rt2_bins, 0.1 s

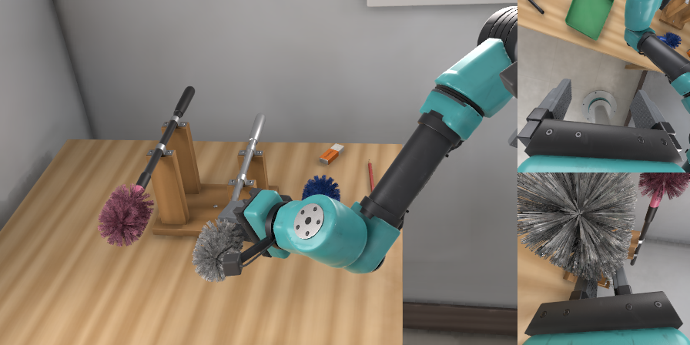R 888 -3 923, 76 -56 -34, 39 -4 92, 24. L 513 192 1144, 44 -5 -90, 1 -100 7, 94. Camera 730 769 1575, 12 -80 -59, -99 -7 -10

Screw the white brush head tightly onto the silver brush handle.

0 130 128 129 130 151 128 189 128 128 128 128 128 128 0
